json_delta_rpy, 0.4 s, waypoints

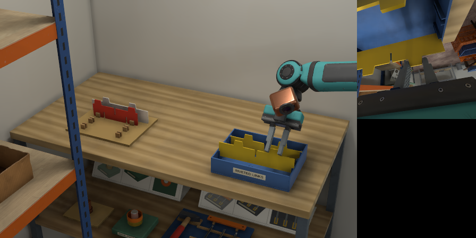R 629 -9 103, 4 65 -76, -100 5 -1, 27. Camera 313 1312 944, 37 -79 -48, -91 -42 -2

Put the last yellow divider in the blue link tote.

{"arm": {"position": {"x": 0.0, "y": 0.0, "z": -14.0}, "rotation": {"roll": 0.0, "pitch": -0.1, "yaw": 0.0}, "grip": 0.16}}
